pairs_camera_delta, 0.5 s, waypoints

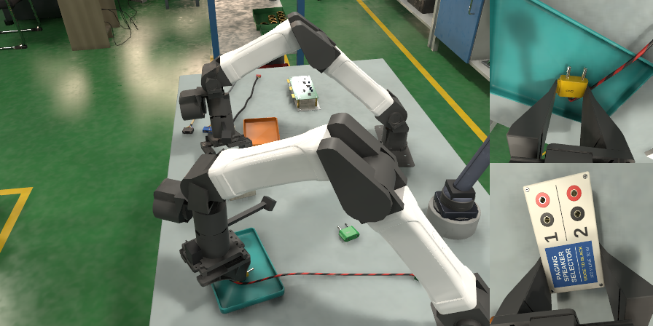R -28 26 1128, 15 95 28, -96 21 -20, 65. L -14 206 876, 4 80 59, 53 49 -69, 37. Camera 701, -6 -81 -59

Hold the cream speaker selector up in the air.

R: position x=+3 y=-6 z=-4 rotation rx=+0.1 ry=+1.2 rz=-0.9 grip=-10 | L: position x=+1 y=-14 z=-5 rotation rx=-1.5 ry=+0.8 rz=+1.2 grip=-10
